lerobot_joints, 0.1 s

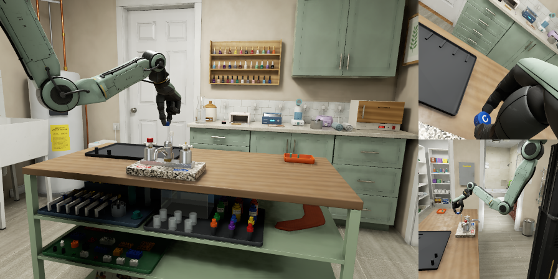R joints 29 15 103 17 -84 -24, 607 -210 1024, 1 1 -100, 100 -4 1, 10, tips 19 35 149, 21 73 151, 8 54 76, -13 52 68. Torso joints 796. Base. Camera -402 -769 1143, 93 34 -17, 34 -94 2
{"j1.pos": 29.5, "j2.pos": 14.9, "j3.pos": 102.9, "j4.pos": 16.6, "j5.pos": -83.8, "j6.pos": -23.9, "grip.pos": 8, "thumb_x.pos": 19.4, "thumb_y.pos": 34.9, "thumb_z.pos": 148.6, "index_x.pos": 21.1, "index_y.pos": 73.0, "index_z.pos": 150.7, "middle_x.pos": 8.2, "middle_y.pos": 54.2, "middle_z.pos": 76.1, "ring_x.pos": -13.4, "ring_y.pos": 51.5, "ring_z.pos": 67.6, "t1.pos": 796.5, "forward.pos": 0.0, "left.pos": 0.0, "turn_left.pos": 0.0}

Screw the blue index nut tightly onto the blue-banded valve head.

{"j1.pos": 36.1, "j2.pos": 16.3, "j3.pos": 101.5, "j4.pos": 21.0, "j5.pos": -86.5, "j6.pos": -31.8, "grip.pos": 0, "thumb_x.pos": 20.6, "thumb_y.pos": 50.0, "thumb_z.pos": 144.7, "index_x.pos": 23.1, "index_y.pos": 58.9, "index_z.pos": 145.6, "middle_x.pos": 8.1, "middle_y.pos": 53.4, "middle_z.pos": 76.5, "ring_x.pos": -13.4, "ring_y.pos": 50.7, "ring_z.pos": 68.1, "t1.pos": 796.4, "forward.pos": 0.0, "left.pos": 0.0, "turn_left.pos": 0.0}
